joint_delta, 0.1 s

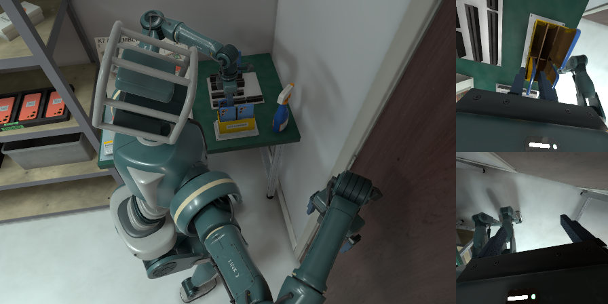R joints 39 108 -14 120 -64 104 -155, 277 -419 994, 0 0 -100, 0 -100 0, 110. L joints 116 52 -109 121 -76 83 41, 380 197 882, 0 0 -100, -41 -91 0, 27. Torso joints 261. Base. Camera -73 -538 1739, 30 50 -81, 84 -54 -3

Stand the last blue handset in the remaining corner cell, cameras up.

L534504530471546551474500 B500500500
